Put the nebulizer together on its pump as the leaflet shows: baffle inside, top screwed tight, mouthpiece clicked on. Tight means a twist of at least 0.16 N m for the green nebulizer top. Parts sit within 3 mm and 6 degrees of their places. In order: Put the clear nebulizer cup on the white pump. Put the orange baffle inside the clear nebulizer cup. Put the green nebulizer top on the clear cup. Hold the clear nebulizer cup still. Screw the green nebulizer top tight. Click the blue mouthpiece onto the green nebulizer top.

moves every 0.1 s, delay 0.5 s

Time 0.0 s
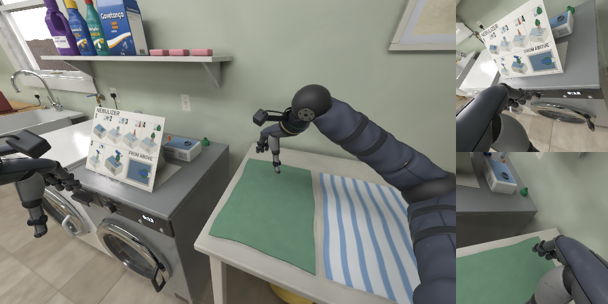C530 R530568359500600500473500596096t515488623i521606624m504606625r487607622l472604602e604558312 L413563309500600500527500404096t515512623i521394624m504394625r487393622l472396602e363547238 E484530

hold
R500498500 L500498500
R500494500e500494500 L500494500e500494500
R500489500e500488500 L500488500e500488500
R500483499e500483500 L500483500e500483500
R500478499e499480500 L500478499e500480501
R500473500e499477501 L500474499e501477502
R500474500e499477501 L500475500e500476501
R500476500e500477500 L500476500e500477500
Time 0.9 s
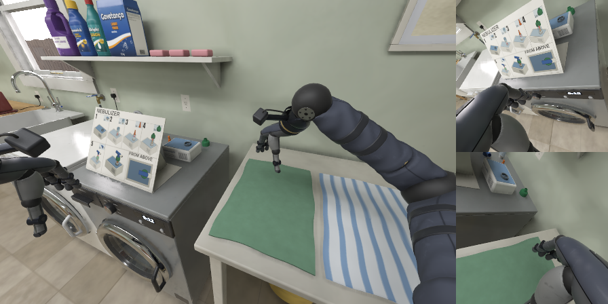C530 R530567359500600500473500596096t515488623i521606624m504606625r487607622l472604602e604558312 L413562309500600500527500404096t515512623i521394624m504394625r487393622l472396602e363548238 E484531

R500478500e500478500 L500478500e500478500
R500479500e500479500 L500478500e500479500
R500482500e500481500 L500482500e500481500
R500481500e501480499 L500482500e500480499
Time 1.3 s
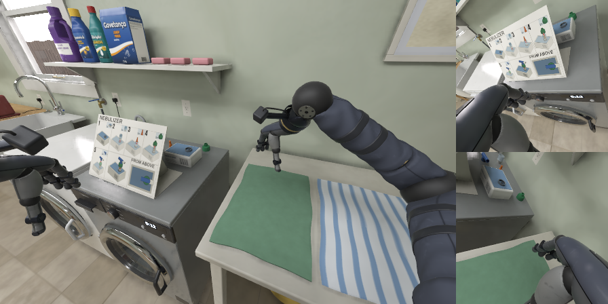C530 R530566359500600500473500596096t515488623i521606624m504606625r487607622l472604602e604558312 L413561309500600500527500404096t515512623i521394624m504394625r487393622l472396602e364548238 E484530

R500481500e500481500 L500481500e500481500
R500481500e500482500 L500481499e500482500
R500481500e500481500 L500481499e500481500
R500480500e500480500 L500480500e500479500
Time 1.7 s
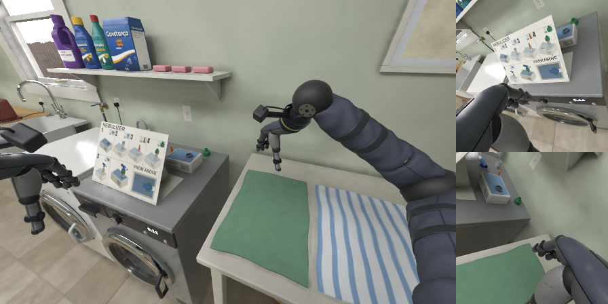C530 R530565359500600500473500596096t515488623i521606624m504606625r487607622l472604602e603558312 L413560309500600500527500404096t515512623i521394624m504394625r487393622l472396602e364547238 E484530

R500478499e500478500 L500478500e500478500
R500478499e500478500 L500478500e500478500
R500478500e500478500 L500478500e500478500
R500479500e500478500 L500478500e500478500
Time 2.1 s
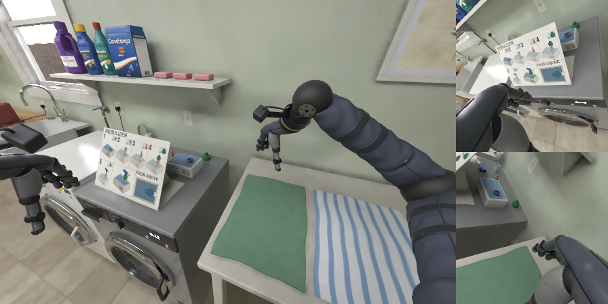C530 R530566359500600500473500596096t515488623i521606624m504606625r487607622l472604602e603558312 L413561309500600500527500404096t515512623i521394624m504394625r487393622l472396602e364548238 E484530

R500480500e501479500 L500480500e500479500
R500483500e502480499 L500483500e499480498
R500488500e502484498 L500488500e499484497
R500494500 L500494499
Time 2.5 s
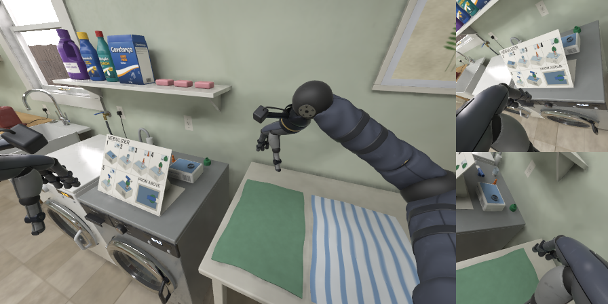C530 R530566359500600500473500596096t515488623i521606624m504606625r487607622l472604602e604558312 L413561309500600500527500404096t515512623i521394624m504394625r487393622l472396602e364548238 E484530

hold
hold
R500499500 L500499501
hold
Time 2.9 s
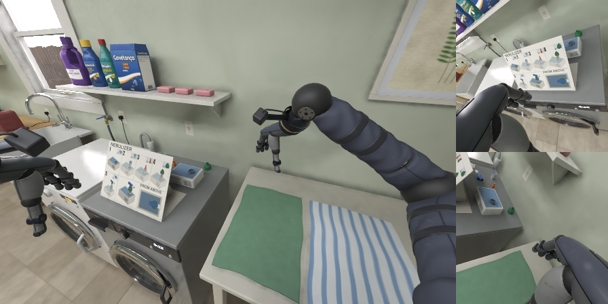C530 R530567359500600500473500596096t515488623i521606624m504606625r487607622l472604602e604559312 L413562309500600500527500404096t515512623i521394624m504394625r487393622l472396602e363548238 E484530

hold
hold
Ri501500500r500487501l500497502
Ri502500500m501500500r500460494l502476507
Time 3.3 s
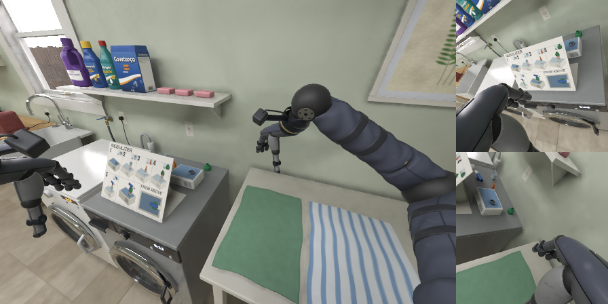C530 R530567359500600500473500596096t515488623i521606624m504606625r487607622l472604602e604557312 L413562309500600500527500404096t515512623i521394624m504394625r487393622l472396602e363547237 E484530

Rm502500500r502439468l506444494
Ri502500500m502500500r503449451l507439465
Rr502475452l504461454
Rr501495473l502490464
Rl500500488
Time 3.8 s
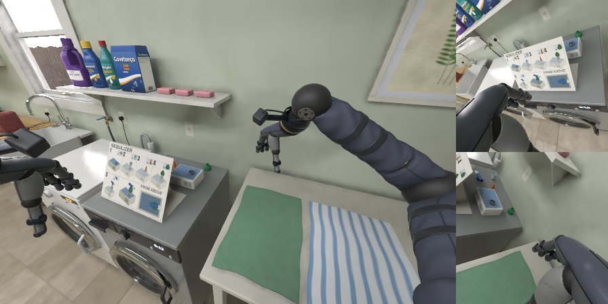C530 R530567359500600500473500596096t515488623i522605624m504606625r487599622l472602603e604557312 L413562309500600500527500404096t515512623i521394624m504394625r487393622l472396602e363547238 E484530

Rl501500497
Rl501500498
Rl501500498 Li501500500r500513502l500503502
Li502500500m501500500r500540494l502524507
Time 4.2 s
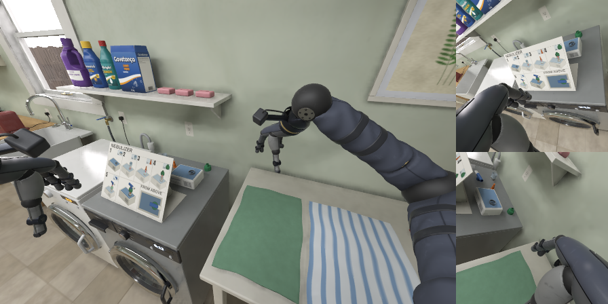C530 R530567359500600500473500596096t515488623i524605624m506606625r490540571l478537569e604557312 L413562309500600500527500404096t515512623i521394624m504394625r487393622l472396602e363547238 E484530

Rl500501499 Li502500500m502500500r502561468l506556494
Lr503552450l507561465
Lr502525452l504539454
Li501500500r501505473l502510464
Ll500500488
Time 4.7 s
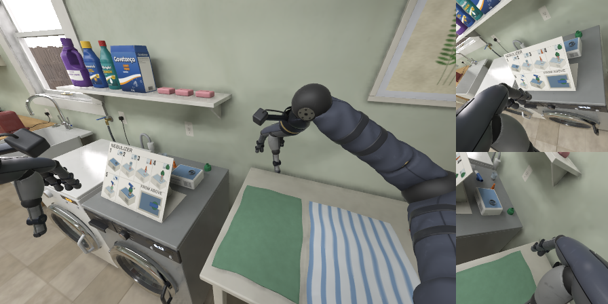C530 R530567359500600500473500596096t515488623i524605624m506606625r490540566l479538561e604557312 L413562309500600500527500404096t515512623i522394624m504394625r487401623l472398603e363547238 E484530

Ll501500498
Ll501500498 B500500504
Ll501500498 B500500513
B500500525
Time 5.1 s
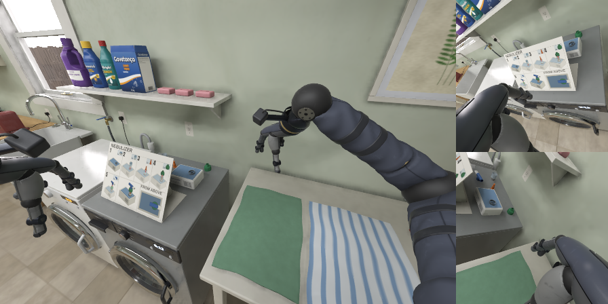C530 R530567359500600500473500596096t515488623i524605624m506606625r490540566l479539560e604557312 L413562309500600500527500404096t515512623i523394624m506394625r490460571l478463569e363547238 E484530

Ll500499499 B500500536
L498500499 B500500546
R498500500 B500500556
R498500500 L499500499l500500499 B500500564
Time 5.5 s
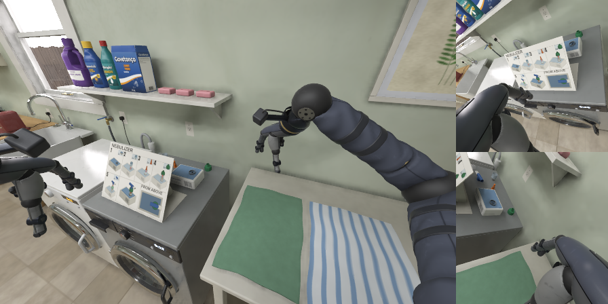C530 R530567359500600500473500596096t515488623i524605624m506606625r490540566l479539560e604557311 L413562309500600500527500404096t515512623i524395624m506394625r490460566l479462562e363547238 E484530

L499500499 B500500570
R499499499 B500500574
B500500578
L500500499 B500500579
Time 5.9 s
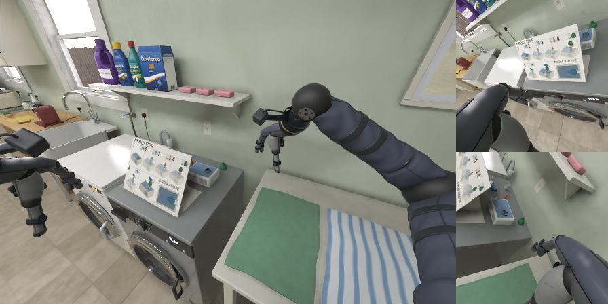C530 R530567359500600500473500596096t515488623i524605624m506606625r490540566l479539560e606557310 L413562309500600500527500404096t515512623i524395624m506394625r490460566l479461560e364547240 E484530

B500500579
B500500576
B500500572
B500500566
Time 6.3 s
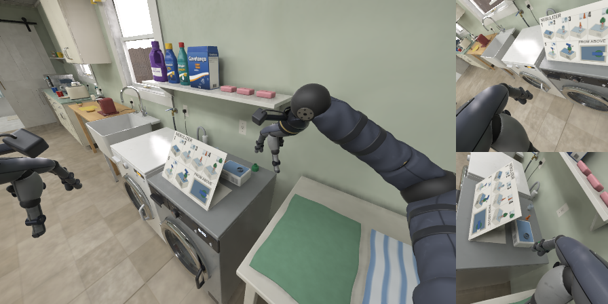C530 R530567359500600500473500596096t515488623i524605624m506606625r490540566l479539560e606557309 L413562309500600500527500404096t515512623i524395624m506394625r490460566l479461559e364547241 E484530

B500500559
B500500551
B500500541
R502500500 B500500529
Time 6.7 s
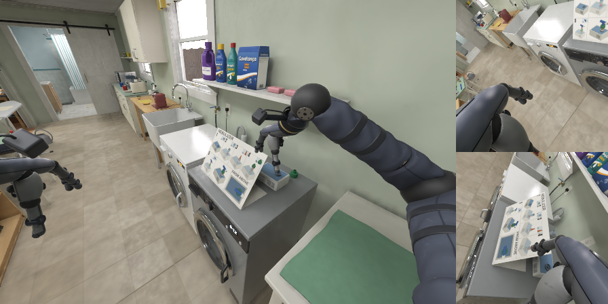C530 R530567359500600500473500596096t515488623i524605624m506606625r490540566l479539560e606557309 L413562309500600500527500404096t515512623i524395624m506394625r490460566l479461559e364547241 E484530

L502499501 B500500518
B501500507
R502500500 B505500501
L501500501 B514500499
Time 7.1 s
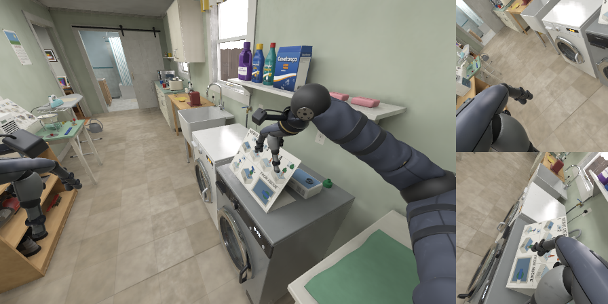C530 R530567359500600500473500596096t515488623i524605624m506606625r490540566l479539560e605557311 L413562309500600500527500404096t515512623i524395624m506394625r490460566l479461559e364547239 E484530

B524500499
B533500500
B542500500
B550500501
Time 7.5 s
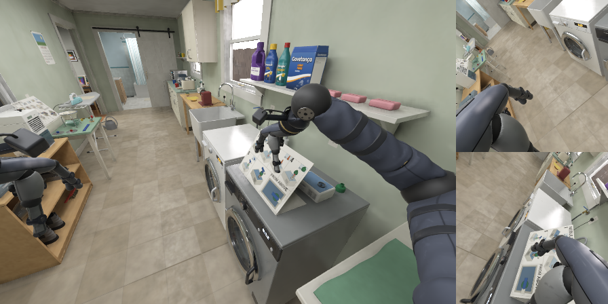C530 R530567359500600500473500596096t515488623i524605624m506606625r490540566l479539560e604557312 L413562309500600500527500404096t515512623i524395624m506394625r490460566l479461559e363547238 E484530

B556500501
B561500501
B565500501
B568500501
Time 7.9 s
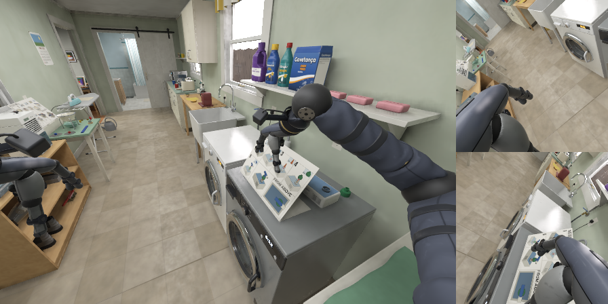C530 R530567359500600500473500596096t515488623i524605624m506606625r490540566l479539560e605557310 L413562309500600500527500404096t515512623i524395624m506394625r490460566l479461559e364547236 E484530

B570500501
B570500501
B569500501
B566500501
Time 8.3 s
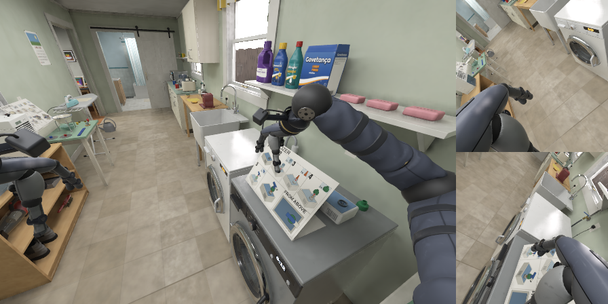C530 R530567359500600500473500596096t515488623i524605624m506606625r490540566l479539560e605557309 L413562309500600500527500404096t515512623i524395624m506394625r490460566l479461559e364547235 E484530

B562500501
B557500501
B550500501
B542500500
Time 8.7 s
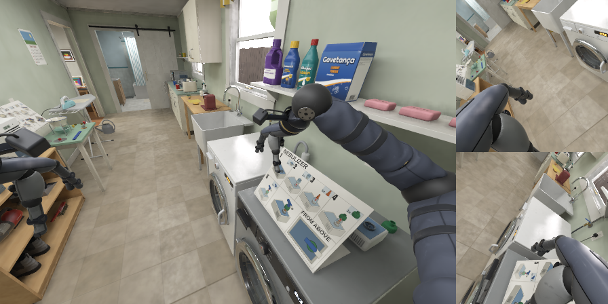C530 R530567359500600500473500596096t515488623i524605624m506606625r490540566l479539560e605557308 L413562309500600500527500404096t515512623i524395624m506394625r490460566l479461559e365547234 E484530

R501499497 B534500500
B526500500
B516500500
B507500500
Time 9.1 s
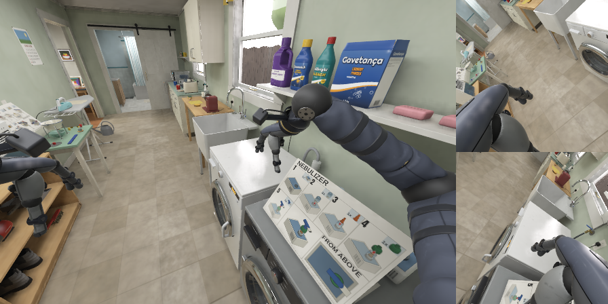C530 R530567359500600499473501596096t515488623i524605624m506606625r490540566l479539560e605557309 L413562309500600500527500404096t515512623i524395624m506394625r490460566l479461559e364547235 E484530

hold
hold
hold
hold
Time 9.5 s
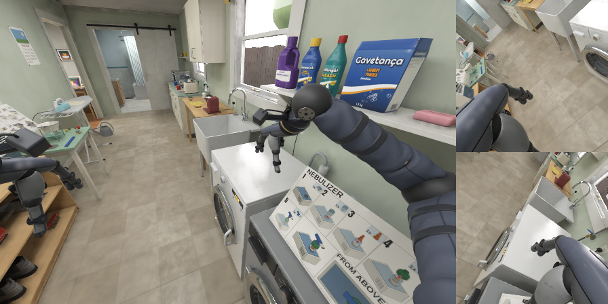C530 R530567359500600499473501596096t515488623i524605624m506606625r490540566l479539560e604557310 L413562309500600500527500404096t515512623i524395624m506394625r490460566l479461559e364547236 E484530

hold
B500500499
B500500495
B500500490
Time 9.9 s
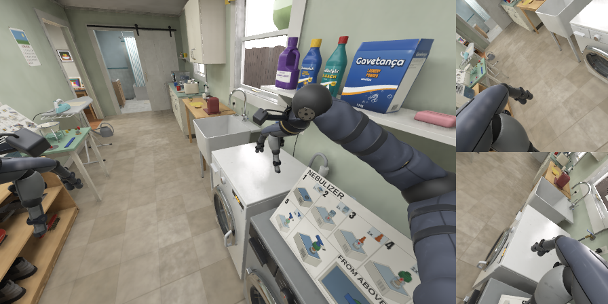C530 R530567359500600500473500596096t515488623i524605624m506606625r490540566l479539560e604557312 L413562309500600500527500404096t515512623i524395624m506394625r490460566l479461559e363547238 E484530

B500500484
B501500479
L501500501 B501500474
R501500500 B501500469
